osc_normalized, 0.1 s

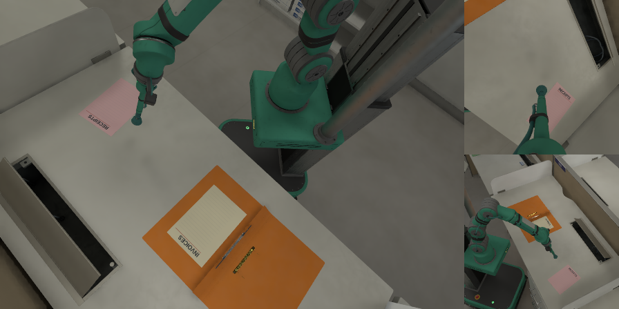R 584 151 89, 31 9 -95, 90 30 32, 40. Camera 388 557 782, -15 -39 -91, -99 3 15

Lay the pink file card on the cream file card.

[0.090, -0.114, -0.020, -0.037, 0.032, 0.025, -1.00]
